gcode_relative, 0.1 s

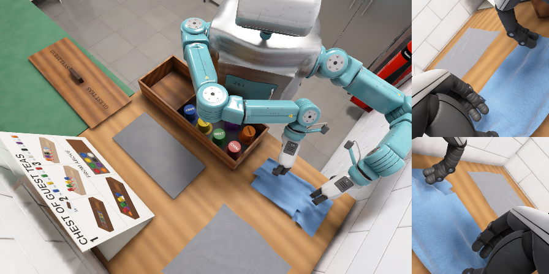R 445 166 67, 0 0 -100, 99 -14 0, 27, tips 15 26 125, 21 67 125, 4 68 125. L 509 306 67, 0 0 -100, -75 66 0, 27, tips 15 -26 124, 21 -68 125, 4 -68 125. Base. Camera 775 -49 844, -43 -8 -90, -25 97 3

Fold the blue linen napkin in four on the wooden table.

T1 G91 G1 X6.1 Y-3.8 Z2.6 A0.0 B0.0 C-1.7 S29.0
T1 M100 (index) 0.0 1.1 0.0
T1 M100 (middle) 0.0 1.1 -0.1
T2 G91 G1 X7.4 Y1.5 Z3.1 A0.1 B0.0 C2.4 S28.6
